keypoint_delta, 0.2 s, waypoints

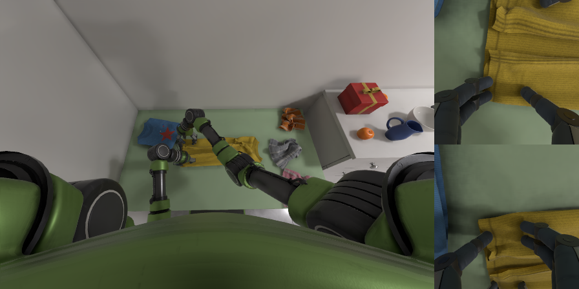R -178 802 405, 0 99 -12, 100 0 4, 39, tips 0 -29 146, 12 27 146, -12 28 147. L -181 800 271, 0 99 13, 100 0 5, 40, tips 0 29 146, 12 -28 147, -12 -28 147. Base. Head 0 64. Camera 1603, 0 90 43, 100 0 0

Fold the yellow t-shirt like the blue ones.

R500503500496500499505500499t500500500i500501500m500500500 L500501500505501500496501500t500500500i500500500m500500500 B500500500
